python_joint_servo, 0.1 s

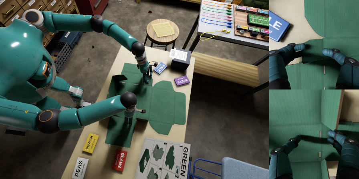R joints 115 32 -88 43 -80 82 -56, 666 -99 19, 1 -1 -100, 3 -100 1, 73, tips 0 -45 146, 12 44 147, -12 45 147. L joints 100 45 -63 58 -102 66 -56, 739 154 28, 37 -20 -91, -5 -98 19, 44, tips 0 29 129, 12 -28 130, -12 -36 132. Torso joints 385. Base. Camera 723 -275 769, -8 41 -91, 98 19 0
right.servo_j([1.999, 0.556, -1.531, 0.758, -1.396, 1.433, -0.980])
right.gripper.move(0.073)
right.move_thumb(0.000, -0.045, 0.146)
right.move_index(0.012, 0.044, 0.147)
right.move_middle(-0.012, 0.045, 0.147)
left.servo_j([1.741, 0.786, -1.097, 1.011, -1.780, 1.147, -0.981])
left.gripper.move(0.044)
left.move_thumb(0.000, 0.029, 0.129)
left.move_index(0.012, -0.028, 0.130)
left.move_middle(-0.012, -0.036, 0.132)
torso.move(0.385)
base.move(0.000, 0.000, 0.000)

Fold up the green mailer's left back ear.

right.servo_j([1.975, 0.545, -1.530, 0.739, -1.394, 1.410, -0.998])
right.gripper.move(0.070)
right.move_thumb(0.000, -0.046, 0.146)
right.move_index(0.012, 0.042, 0.147)
right.move_middle(-0.012, 0.040, 0.148)
left.servo_j([1.819, 0.712, -1.125, 0.966, -1.810, 1.199, -0.924])
left.gripper.move(0.032)
left.move_index(0.012, -0.028, 0.131)
left.move_middle(-0.012, -0.026, 0.131)
